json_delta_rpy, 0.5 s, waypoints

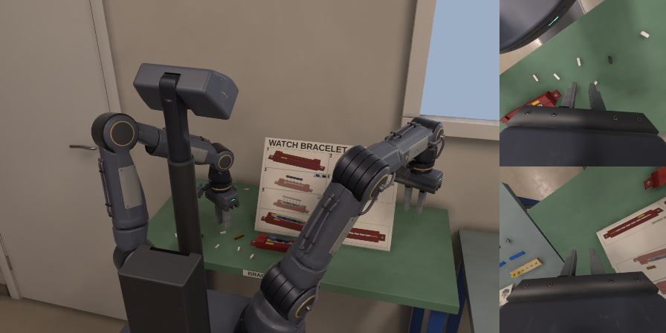R 383 -473 180, 0 0 -100, 40 92 0, 23. L 338 66 71, 0 0 -100, 57 82 0, 23. Base. Camera -766 -379 887, 84 27 -47, 29 -96 -3

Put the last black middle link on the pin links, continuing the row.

{"right": {"position": {"x": -0.4, "y": 0.7, "z": 0.1}, "rotation": {"roll": 0.0, "pitch": 0.1, "yaw": -0.5}}, "left": {"position": {"x": -2.9, "y": 71.1, "z": -19.1}, "rotation": {"roll": -0.1, "pitch": -0.1, "yaw": 21.0}}}
